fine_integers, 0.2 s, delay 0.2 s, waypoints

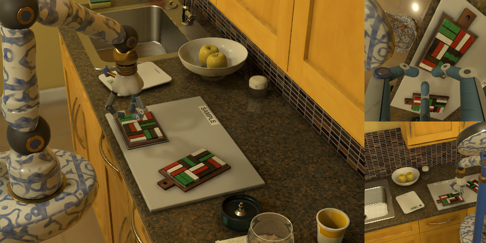R 356 101 102, 0 1 -100, 100 -3 0, 28, tips 0 -22 132, 19 11 133, -19 11 132. Base. Camera 12 -1372 1056, 27 79 -54, 94 -33 -1
35581,10141,10240,-22504,-21907,-99,2826,0,-2239,13229,1913,1075,13253,-1935,1060,13233,0,0,0

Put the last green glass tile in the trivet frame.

35577,1358,11291,-22442,-22028,23,2801,0,-2217,13203,1864,1110,13244,-1949,1059,13226,6,-14,-1
